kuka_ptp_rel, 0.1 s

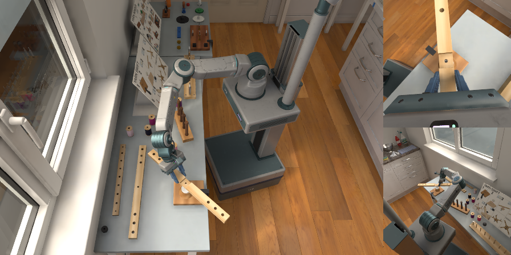R joints 6 79 72 76 129 -62 -62, 564 375 873, -22 39 -90, 87 48 0, 36. Torso joints 539. Base. Camera 701 989 2065, -18 -58 -79, -96 29 0

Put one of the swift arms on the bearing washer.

PTP_REL {A1 -0.12, A2 0.23, A3 -0.16, A4 -0.05, A5 -0.14, A6 0.22, A7 -0.01}
GRIP(25.8)
